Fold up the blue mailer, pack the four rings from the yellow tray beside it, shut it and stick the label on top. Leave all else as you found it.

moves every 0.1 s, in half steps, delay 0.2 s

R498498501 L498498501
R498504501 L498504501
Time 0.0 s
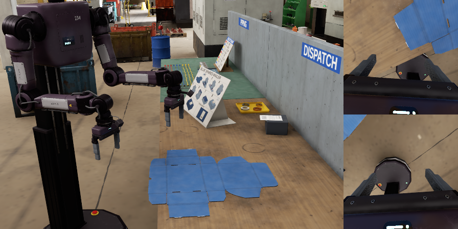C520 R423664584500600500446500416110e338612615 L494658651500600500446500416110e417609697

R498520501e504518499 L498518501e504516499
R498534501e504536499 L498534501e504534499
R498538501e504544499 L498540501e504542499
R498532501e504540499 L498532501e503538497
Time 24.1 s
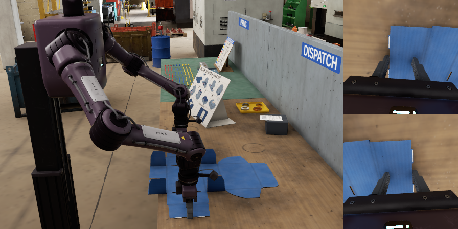C520 R504692515500600506502506400051e450592470 L501692639500600495502495400051e445591679

R498462518496500500500e517490505 L498464484504502500500
R498462522491498499500 L498464477510500498500
R497466527487498500500 L499466473513500500500
R498472530485500499500 L498470471513500501500
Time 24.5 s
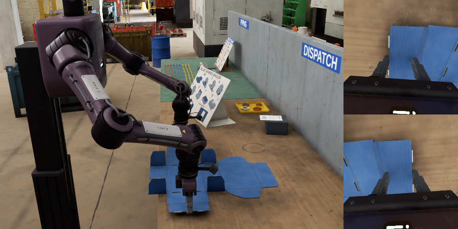C520 R504685517500600500502500400052e452590470 L502685638500600501502501400051e446590679

R498476530487500499500e535500532 L500476470513500500500
R498486524494500500500e525496521 L501486478508502499500
R499498513e509498507 L500498487500502500500
R499514496508498499500e496494489 L499514503491500499500
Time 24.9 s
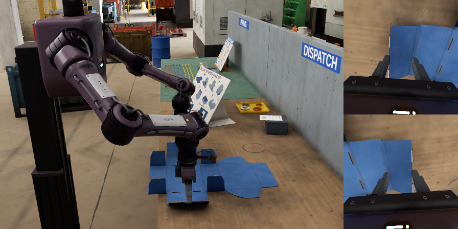C520 R504680520500599489502489401052e457590474 L502680634499599512502512401051e450591676

R499526485515498499500e485492476 L499526515485500499500
R500528483519500499500 L498528518483500500500
R498524484517500500500 L500522517483500500500
R498506482515500501500 L498506518485500499500
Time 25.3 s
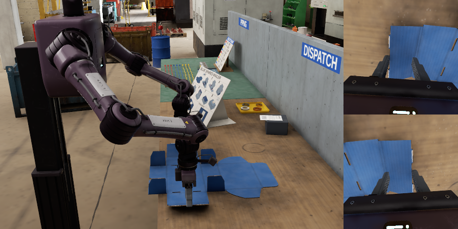C520 R504685517500600495502495400051e455589471 L502685637499600505502505400050e448591678

R499490479511500500500 L497490520489500498500
R499488485 L495488515
R496494495502500499500
hold
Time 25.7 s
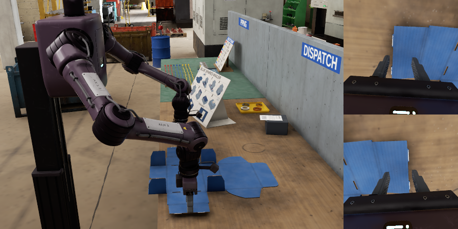C520 R504685514500600503502503400050e452587467 L502685641500600497502497400050e444589682

hold
L500498500
hold
hold
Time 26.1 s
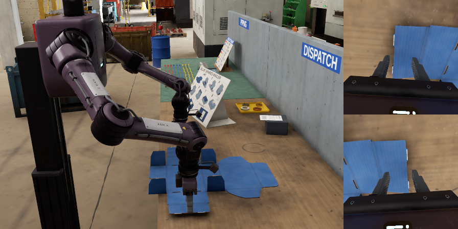C520 R504685513500600503502503400050e451587467 L502685641500600497502497400050e444589682

R498500501 L499498503
R498500501
hold
L497500499
hold
R491488505502488499540 L497492492500500500540
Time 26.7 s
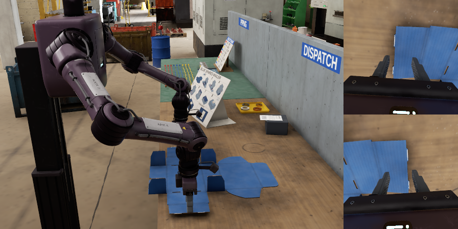C520 R504685514500600503502503400050e451587467 L502685641500600497502497400050e444589682

R483466513502470499540 L499480479500500500540e517496494
R475452518503456497540 L500466464503500501540
R472448521503448497540 L498458449504500500540
R467452527504444499540 L500460436504500500539e536502470
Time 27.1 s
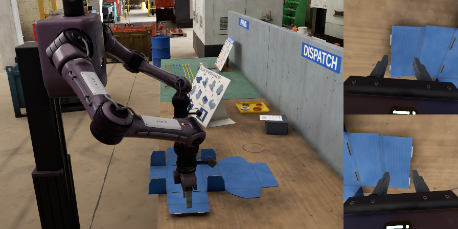C520 R502680516500600504517504402050e451585465 L502682638500600498502498400064e445588682

R467460533504444499540 L500472425e548494463
R469472537501446497532 L500486419e555490458
R468482541500446496500 L500496419e556490454
R464488547500446496500 L502500418e554490450
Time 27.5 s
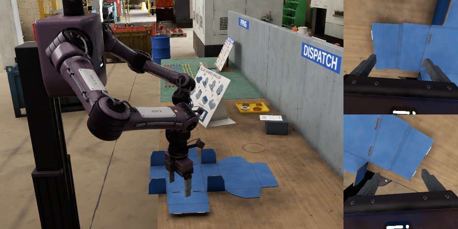C520 R495670523500600507561506421107e451581462 L502675621499600500502500400110e455587674

R465494549500446496500 L500504419e550492445
R464496552499446496500e527502522 L498510420e539504439
R464496552499446498500e534494524 L498518420
R466502551501446497500e529502526 L496524427
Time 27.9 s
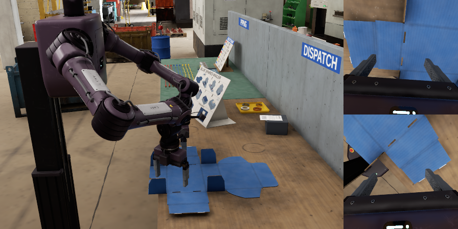C520 R488668533500600507586504448110e453582464 L503676605499600500502500400110e464586666

R463514550500446496500e521514528 L495530436
R465524545499452496500 L496528448
R470532534499464498500 L497520463
R479528523501478497500 L498510477
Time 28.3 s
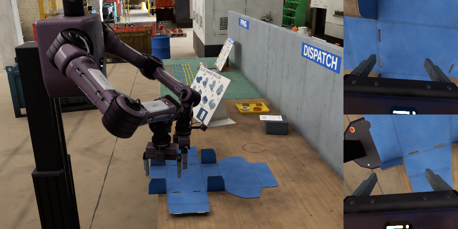C520 R480670544500600507599501488110e459583470 L502682589499600500502500400110e468589652

R491514510501490497500 L497504492
R496502501500498500500 L497500499
hold
hold
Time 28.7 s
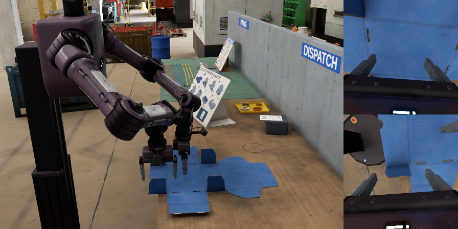C520 R477675547500600507600500503110e460586473 L502684585499600500502500400110e469591647

hold
R503528501 L496522501501500497500
R505556502500502500500 L496544501
R507558502 L496542501
R509542501 L499530503
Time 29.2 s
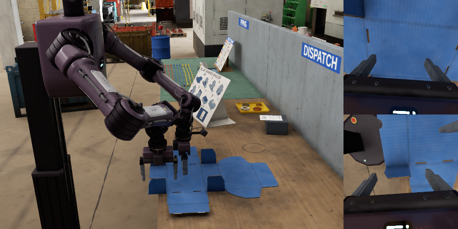C520 R478680547500600507600500502110e459588475 L502688585500600501502501400110e468593645

R509514501 L498520501
R507486502501500497500 L497516503
R509472501500500496500 L497518503
R513468500500500496500
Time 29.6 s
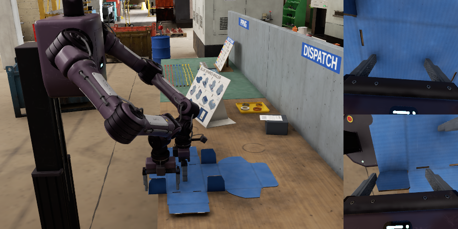C520 R480686548500600507600500502110e459589476 L502692585501600500502500400109e467594644

R522464501500500496500
R528460500500500496500
R539458501500502494500
R549460501499502492500
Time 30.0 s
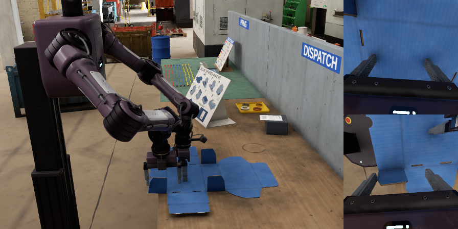C520 R482680548503600507600497502110e460588475 L502692585500600500502500400109e467594644

R559468504499500492500
R569480502499502492500
R573494501500502489500e519486512
R573508501500500489500
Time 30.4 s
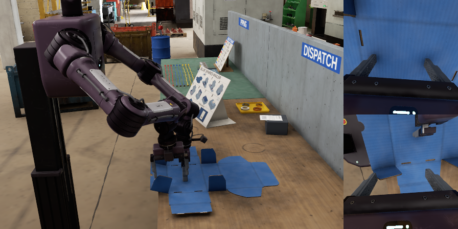C520 R490672548506600507600494502110e463584475 L502692585501600500502500400109e467594644

R566522499500502489500
R553532500500502489500
R532530499
R514524497
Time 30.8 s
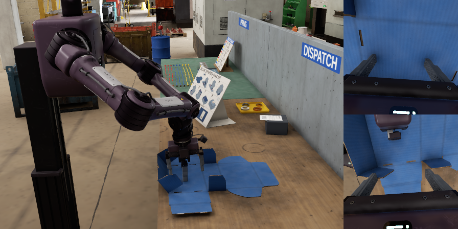C520 R505670548510599507600490501110e467582479 L502692585501600500502500400109e467594644

R521514499499500498500
R540506500499498503500 L495518504500500500500
R565498502498498507500
R575494502500498511500
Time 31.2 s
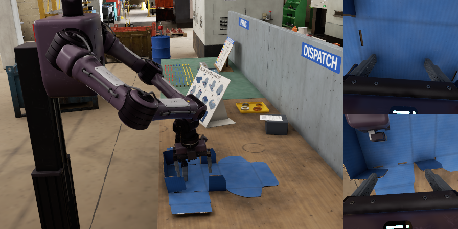C520 R512672548510599507599490500110e469582482 L502692585501600500502500400109e467594644

R563502504500500511500
R546508502501500508500
R522504502
R504500500500500500500
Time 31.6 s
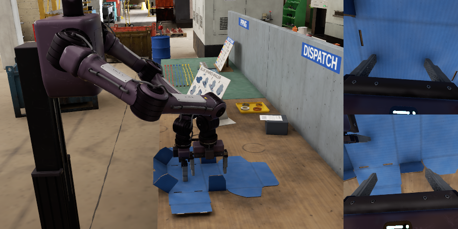C520 R527673549501600507600499501110e477580497 L502692585500600500502500400109e467594644

R499500498
hold
R500506500
R503536503500498500500
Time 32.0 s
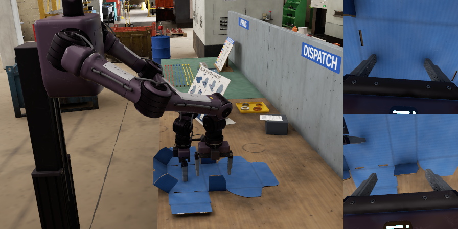C520 R529673549500600507600500502110e478580497 L502692585501600500502500400109e467594644

R504566505500496500500
R497566503
R492546501500498500500
R489514498499498503500
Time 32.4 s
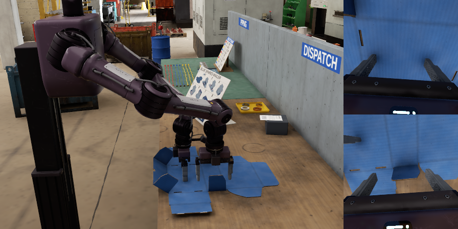C520 R530681549500600507600500503110e477582502 L502692585501600500502500400109e467594644

R489484498500500504500
R489470500500500506500
R489464498499500509500
R482460498500500511500
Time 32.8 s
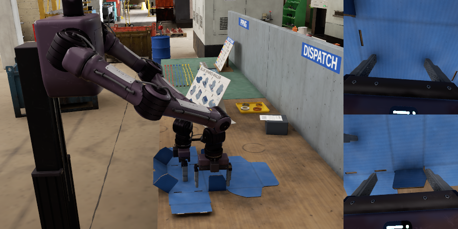C520 R528684549497600507600503504110e477583503 L502692585501600500502500400109e467594644

R474456499500500511500
R461456499499498513500e506480487
R452458498499498515500e509472484
R443468495500498517500e508472482
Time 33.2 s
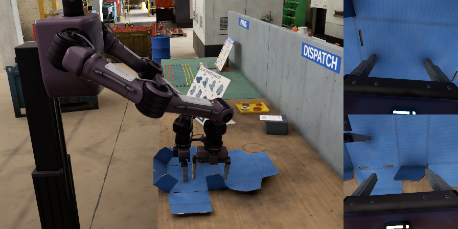C520 R525677549491599507600509504110e478581501 L502692585500600500502500400109e467594644

R498500501500500500500e502500506 L498500501
hold
hold
R498496501
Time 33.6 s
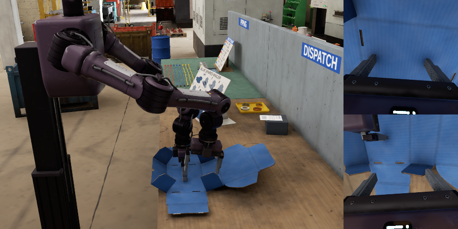C520 R519671549485599506599514505110e479578498 L502692584500600500502500400110e467594644

hold
hold
R506498498500504494500 L498502501
R519496495500512487500 L498506501502500499500
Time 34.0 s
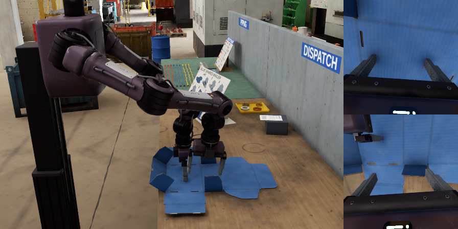C520 R520672549486599507599514505110e479578498 L503692584500600500502500400110e467594644

R526506495501512485500 L498512501
R528524496501506485500 L498516501504500500500
R521544499500502487500
R509554501499500492500 L497518503
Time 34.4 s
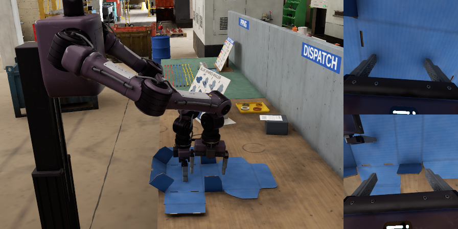C520 R524672548494600507600506499110e478578496 L503692584501600500502500400109e467594644

R499544498
R497518499
hold
hold
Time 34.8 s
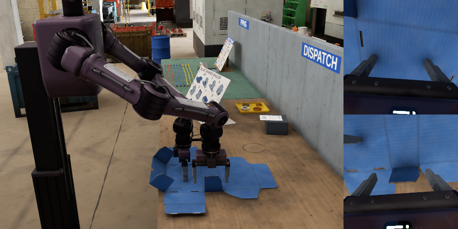C520 R527682548500600507600500498110e476582498 L503692584500600500502500400109e468594643

hold
hold
R500500500
R502500499
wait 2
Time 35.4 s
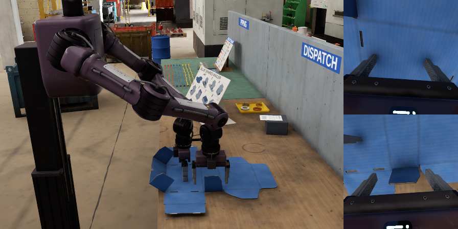C520 R527682548500600507600500498110e476582498 L503692584500600500502500400109e468594643

R499504498
R493522498 L497518503504500499500
R487536500 L497518503502500499500
R487516500501498502500
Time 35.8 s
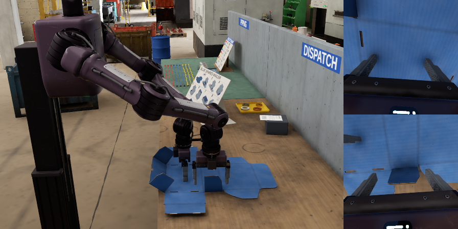C520 R527683548500600507600500498110e476582498 L503692584500600500502500400109e468594643

R489486500500498504500
R489472500500500506500
R489470498501500508500
R487468499501500508500
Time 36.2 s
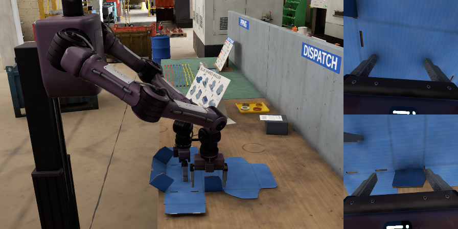C520 R524684548497600507600503499110e476583498 L503692584500600500502500400109e467594643

R483468500499500509500
R477468500500500511500
R473468501502498510500
R468470501502498510500e505484490
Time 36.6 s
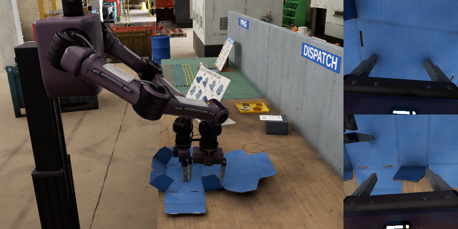C520 R521678548492599507600509499110e476582497 L503692584500600500502500400109e467594644

R466474500500498511500e511476494
R461478499500500511500e511476494
R457482499500500513500e505482492
R453488500500498513500e507482495
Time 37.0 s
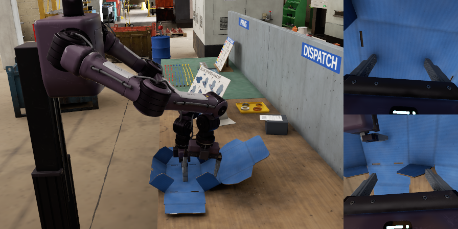C520 R515671548485599508599515500110e477578494 L503692584500600500502500400109e467594644

R453492500499498513500e505482496
R452498498499500513500e506486500
R451504499500500513500e506488498
R444518499e502490493
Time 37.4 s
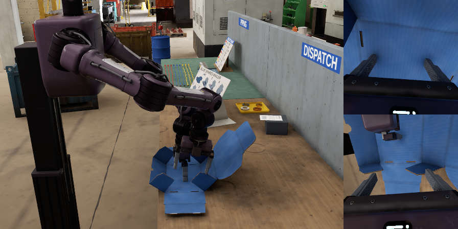C520 R506668548478597507598522500110e478573491 L503692584500600500502500400109e467594643

R438530499500500506500e497502491
R442532500
R459526498
R480516497
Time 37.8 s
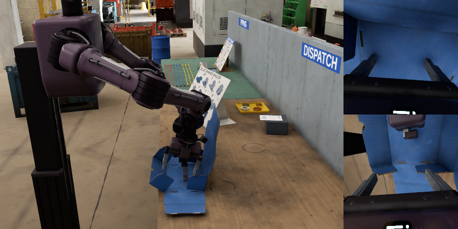C520 R495670548475597507597525500109e478570488 L503692584501600500502500400109e468594643

hold
hold
hold
R490516497499500492500
R491522499499502479500
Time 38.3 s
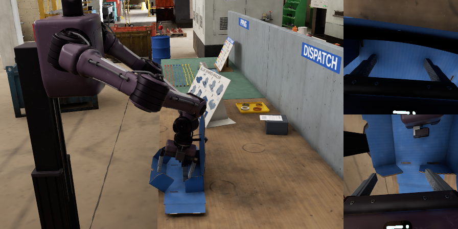C520 R492672548475597508597525500110e477572486 L503692584500600500502500400109e468594643

R504512499499502479500
R523500498501502485500
R538496499501502485500
R539500501498502484500
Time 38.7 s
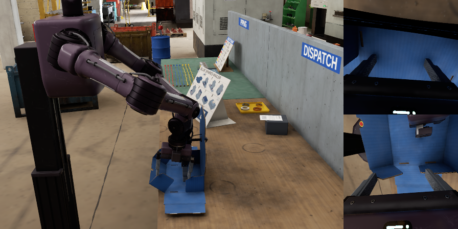C520 R492673548489599507599511499110e474572481 L503692584501600500502500400109e468594643

R536504500499502485500
R532506499500500489500
R519508499500500494500
hold
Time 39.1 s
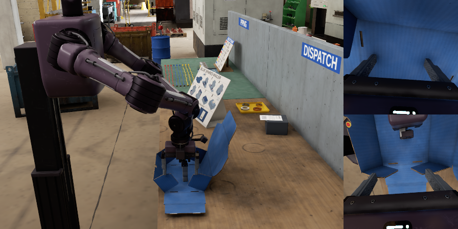C520 R499671548499600507600501498110e474571481 L503692584500600500502500400109e468594643

hold
R502510499
R502510499501500502460
R501514502499500503460
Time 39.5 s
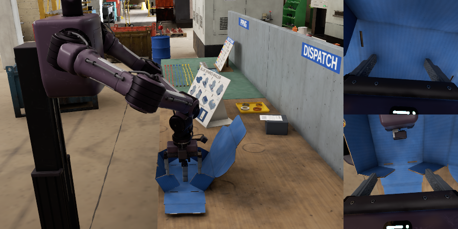C520 R501671548502600507600498498110e474571481 L503692584501600500502500400109e468594643

R501516504498500505460
R501520502498500505500
R500520500499500503468
hold
R500512500
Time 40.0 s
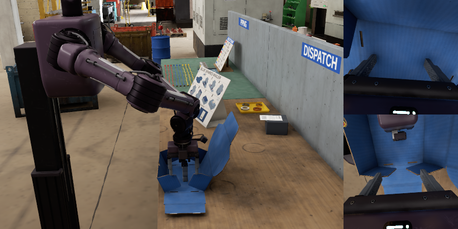C520 R501672549501600506600499498080e475571483 L503692584501600500502500400109e468594643

hold
hold
R502516499501500502460
R502522499501500502460
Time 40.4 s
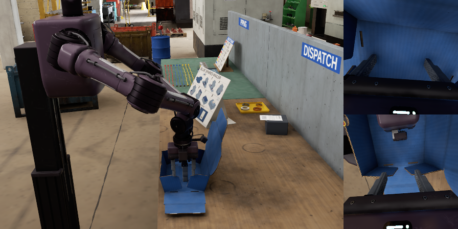C520 R501673549501600505600499498063e475572483 L503692584501600500502500400109e468594643

R502520499500500500465
R500516500
R499512498
R499510498
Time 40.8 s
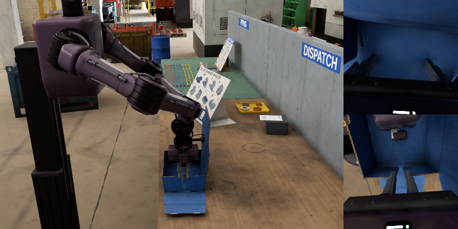C520 R501676549500600506600500499014e475573484 L503692584500600500502500400109e468594643

R499510498
hold
hold
L496492506502500499467
L495464508502502499500
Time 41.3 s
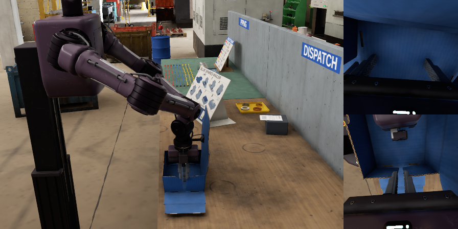C520 R501676549500600506600500499013e475573484 L503692584501600500502500400109e468594643

L497426510500504500500
L497406514498504501500e514464533
R499510498 L497408531498504501500e521446546
L498422552e523430557
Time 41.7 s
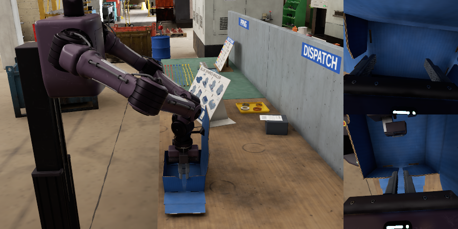C520 R501676549500600506600500499013e475573484 L502681586501600500500500400105e468592648

L497456580501502502500e510432567
L500484598e486452573
L499498607e468472576
L499500607
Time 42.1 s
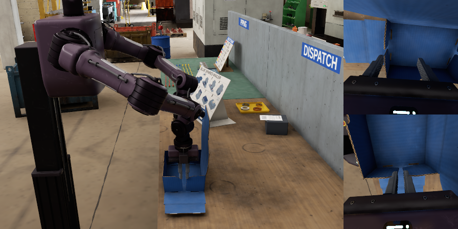C520 R501676549500600506600500499013e475573484 L502668600501600500498500400076e471579661

L501498606
L500500604
L500502604
L502506604
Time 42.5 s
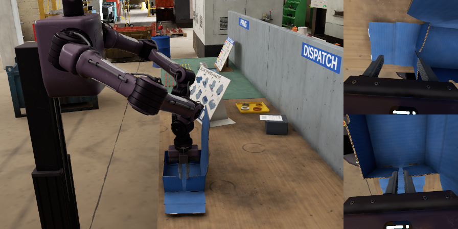C520 R501676549500600506600500499013e475573484 L502668626500600500498500400076e460572681

L501516602504500500500e467482533
L501528600511500500500e475494520
L502544591515500499500
L499562577519500499500
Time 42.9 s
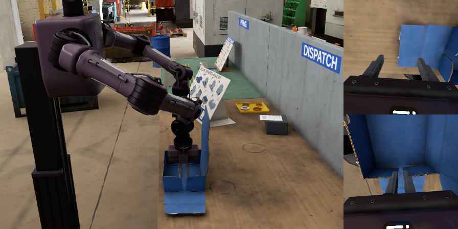C520 R501676549500600506600500499013e475573484 L503670647500600502498502400076e453569688

L498568546519500499500
L500564513516500498500
L499546492
L500526483
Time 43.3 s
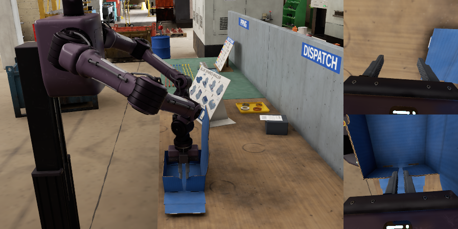C520 R501676549500600506600500499013e475573484 L503686661500599516498516401076e453574685

L498510482
L498502482498500501500
L499492485485500501500
L498484490470498500500
